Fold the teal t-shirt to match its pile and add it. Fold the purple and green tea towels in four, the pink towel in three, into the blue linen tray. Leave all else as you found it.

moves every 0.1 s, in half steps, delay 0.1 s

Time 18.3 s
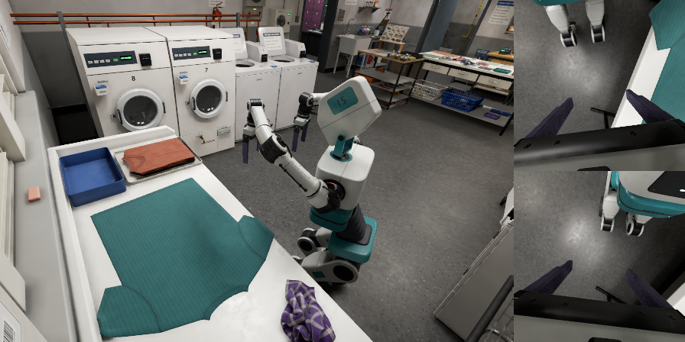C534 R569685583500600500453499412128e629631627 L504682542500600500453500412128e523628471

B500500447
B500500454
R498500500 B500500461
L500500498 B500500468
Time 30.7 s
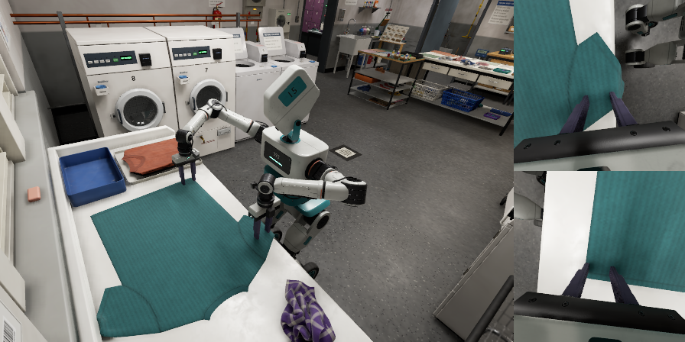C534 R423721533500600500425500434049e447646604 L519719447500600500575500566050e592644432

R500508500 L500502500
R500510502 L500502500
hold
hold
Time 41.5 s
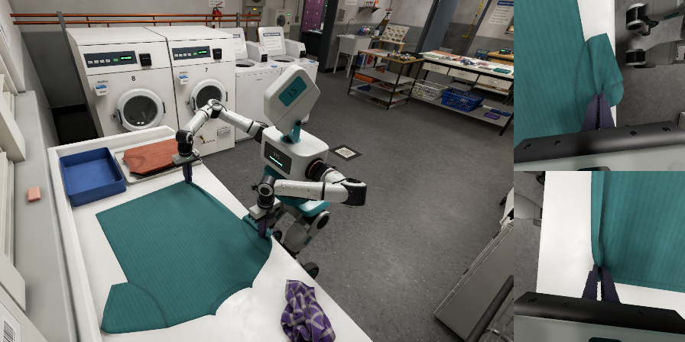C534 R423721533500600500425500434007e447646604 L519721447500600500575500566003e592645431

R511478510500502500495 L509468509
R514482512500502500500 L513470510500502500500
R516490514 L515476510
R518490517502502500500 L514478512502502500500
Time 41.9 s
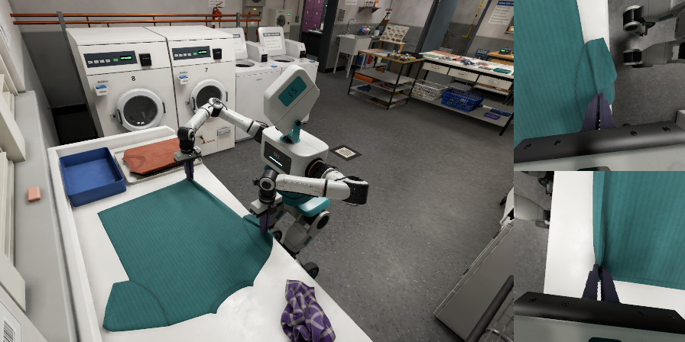C534 R425718535500600500424500435007e448645607 L521716449500600500576500565003e594643432

R522492519502504498500 L516480512500502498500
R524492519 L518482513500502498500
R526492520500502500500 L518482515500504498500
R527494522500502500500 L520484515
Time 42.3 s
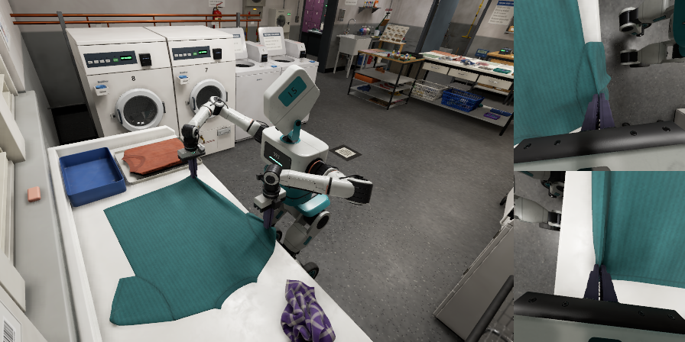C534 R430716539500600501423501436003e449644611 L524710452500600500577500564003e597643433

R529496524500502500500 L520484517500502500500
R533496527500504498500 L522486517500502500500
R536494529e513496534 L524488517e520496505
R538496530500502500500 L524490517502502500500e521496507
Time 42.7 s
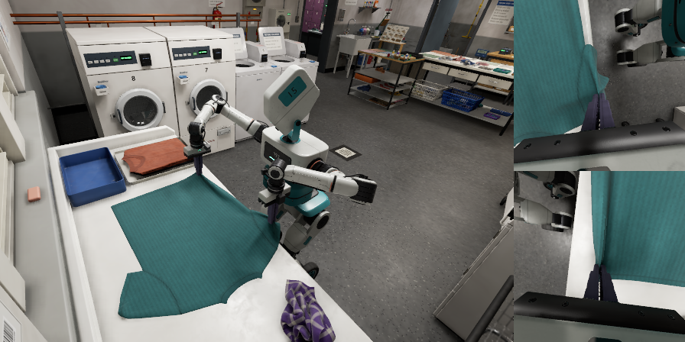C534 R436715544500600500422500438003e451644618 L529707455501600500578500563003e600642433

R538498532 L526492520502504498500e520500503
R540498534500502500500 L528494520500504498500
R542498534500504498500 L528494520
R536498529 L524496517500502500500
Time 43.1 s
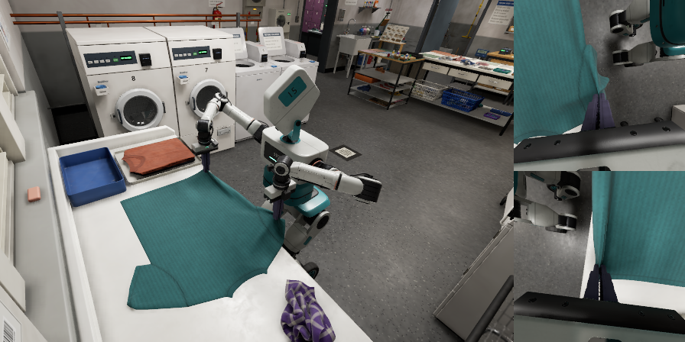C534 R445714551500600500421500439003e454644626 L534705459501600500579499561003e605642434

R527500522 L516498512
R514502512 L507500507
hold
hold
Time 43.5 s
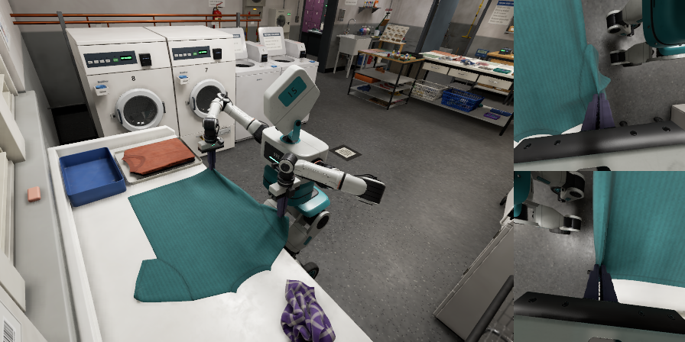C534 R451714556500600500420500440003e455646631 L538704462500600500580500560003e608643434

hold
hold
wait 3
R496494497 L495490495
R495490495502500498500 L487480490
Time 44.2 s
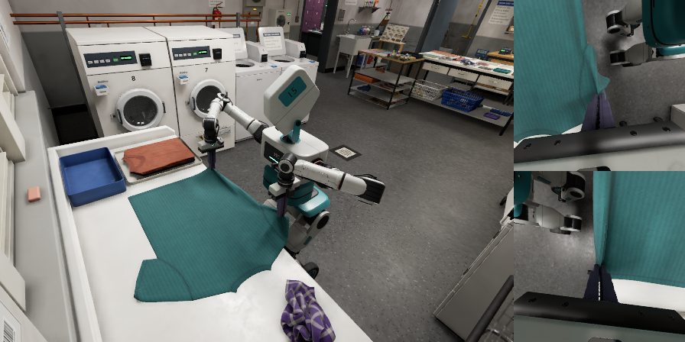C534 R451714556500600500420500440003e455646631 L538704462501600500580499560003e607643434

R491486491 L480472483
R488484488503500496500 L473468478
R484486488505500497500 L467468475498500502500
R484488488505500497500 L467472475
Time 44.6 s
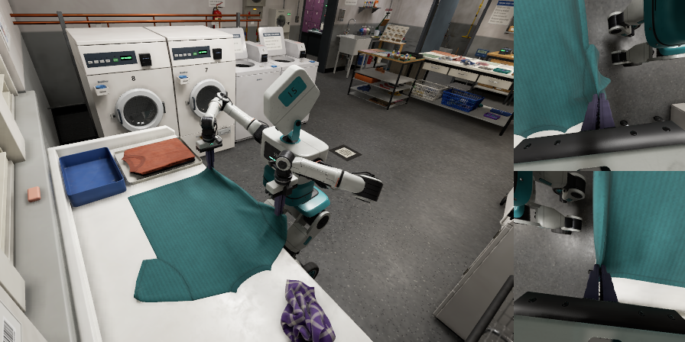C534 R449711554502600502420503440003e454644628 L534699459501600501580499560003e604641435

R484488488505500495500 L465480473500502500500e473482506
R482490487505500491500 L462486470502502498500e467484505
R482494487508500489500 L458488470503500496500e461486505
R482494487507500491500 L458490470
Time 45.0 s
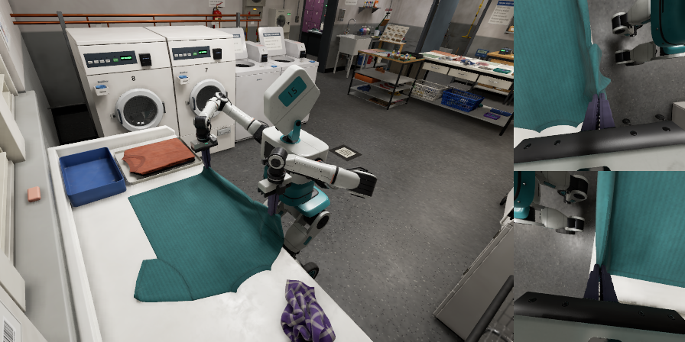C534 R445708552507600506421509440003e453642622 L526694453501600501580498560003e598637436

R482494487507500491500 L460492468500500498500
R484496488507500491500e494492459 L460494468503500496500
R484500488510500489500e494494457 L458500470503500494500
R482502487510500489500e492500454 L458506470503500494500
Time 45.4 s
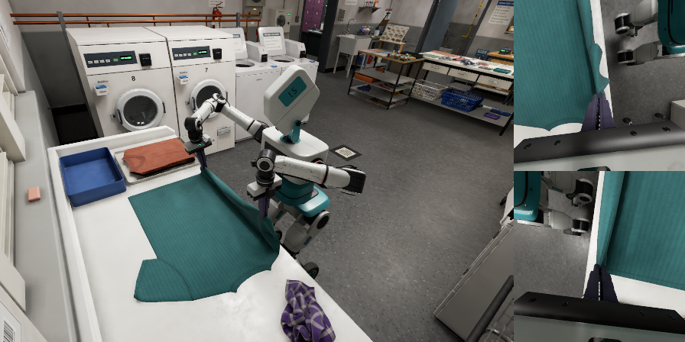C534 R441707549515598511422519441003e451641613 L517692446504600503580495560003e588636436

R482506487508500489500e490506456 L460512470503500494500
R482508487507500491500 L460518470505500495500
R484510488509500491500 L460522470505500495500
R484510488510500489500 L462526470505500495500
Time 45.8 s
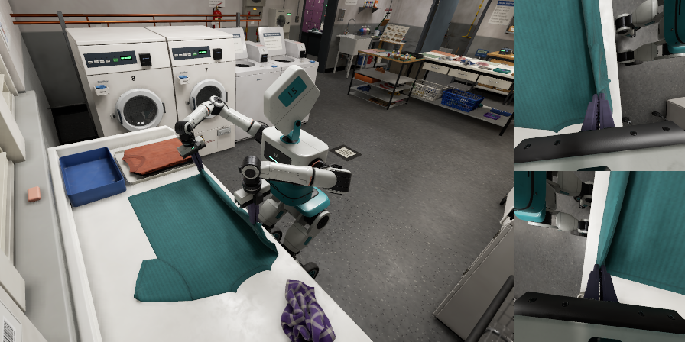C534 R438708546522596517423528442003e449642604 L509694440509599506580490560003e577637437

R486510488508500489500 L465528473503500494500
R487512490508500489500 L467528475503500494500
R489512492507500491500 L469532477505500495500
R489514492507500491500 L471538478505500495500
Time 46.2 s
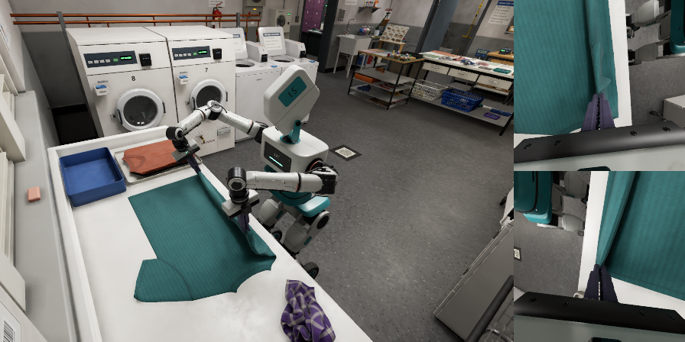C534 R434710543531592524427539444003e448645594 L500700434514599510579483559003e565641438

R489516492507500491500 L473540478503500492500
R491518493507500491500 L474542480503500492500
R491518495507500491500 L478544485505500495500
R493518495507500493500 L482544485505500497500
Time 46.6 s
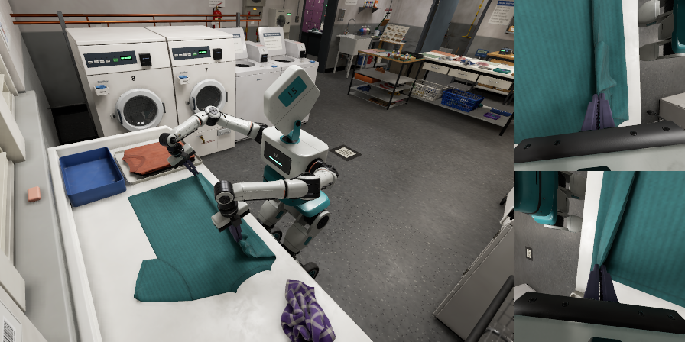C534 R432714542538588529430547447003e447650586 L494709429519597514578476559003e554648440

R495514495505500495500 L487536490503500496500
R497512495503500496500 L491528495
R498506498502500498500 L497514495
R500502500 L498504498
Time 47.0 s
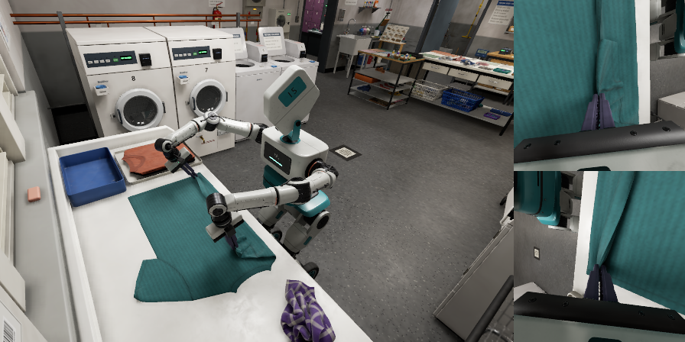C534 R430717541542585532432552449003e446654580 L491717427522596516577473558003e547654441

hold
hold
hold
R500500500500500498526 L500500500500500498527
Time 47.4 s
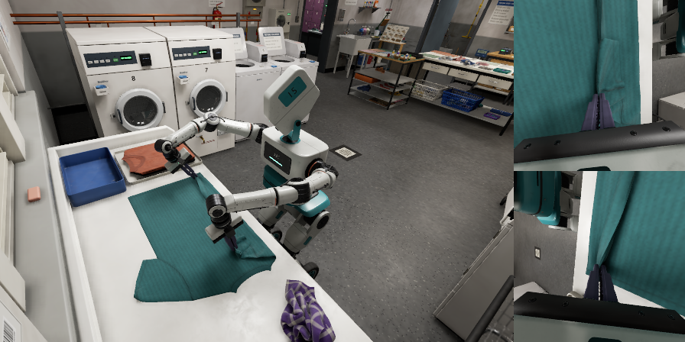C534 R430717541542585532432553449003e446654579 L491717426522596516577473558003e547654442

hold
R500500500500500500500
hold
hold
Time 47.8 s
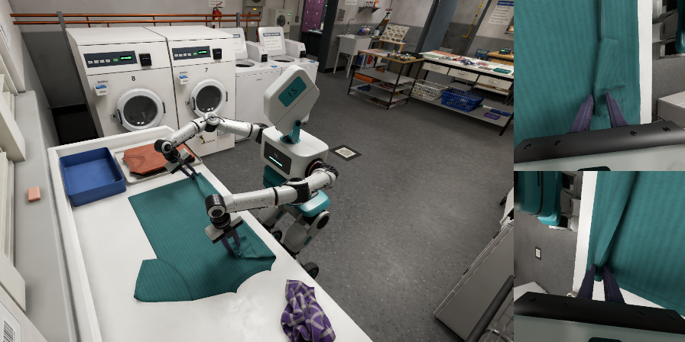C534 R430717541542585532432553449028e446655579 L491717426522596516577472558030e546654442

hold
hold
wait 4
R493494495497500504503 L497492495499500504503
R484484488493500507510 L491484491497500508509
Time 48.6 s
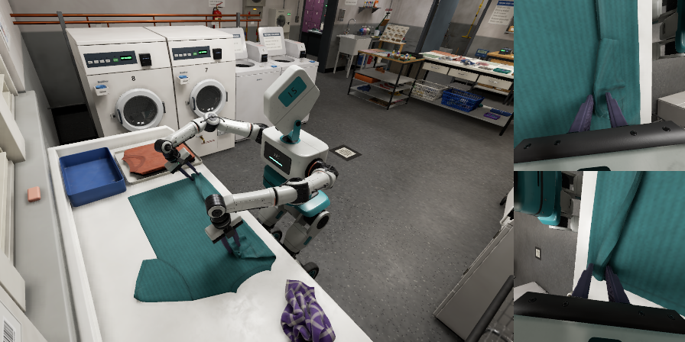C534 R430717541542585532432553449029e446655579 L491717426522596516577473558030e546654442

R476474481488500512500 L486476488492500511500
R471470478488500516511 L483470490490500513511e512470502
R471468480487500518500 L485466492492500511500
R473468478485500520500 L489466492493500509500
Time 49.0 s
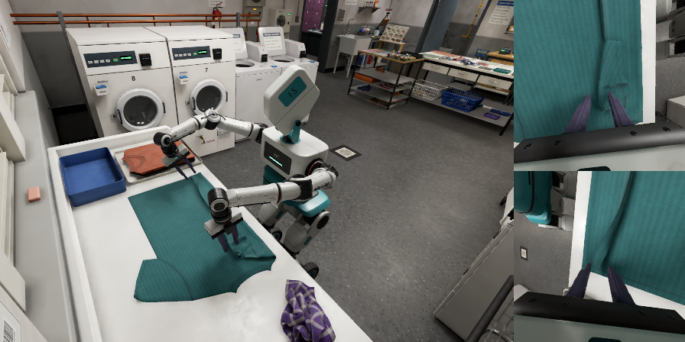C534 R425711536533591525427541445040e447651580 L488712424514598511579482559041e549651442

R472468480485500520500 L490468497493500509500
R474468482485500520503 L492468499495500509500
R476470483485500520500e511468526 L492468501495500509500
R476470483485500520500 L490468503493500509503
